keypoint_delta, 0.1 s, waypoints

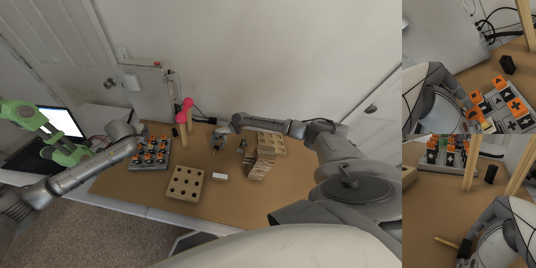R 99 679 505, -14 93 -35, -93 0 38, 18, tips 15 27 134, 16 74 135, 7 47 80, -11 44 71. L -291 564 460, 3 100 5, 8 4 -100, 9, tips 16 -33 134, 17 -68 135, 7 -49 68, -11 -47 60. Base. Head -18 48. Camera 701, 0 74 67, 100 0 0

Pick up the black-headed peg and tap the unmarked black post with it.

R501500500494500502502499498t500500500i501499500m500499499r500500499 L500506500498500509500501491t507473490i504527489m500501500r500501502 B500500500 E501499
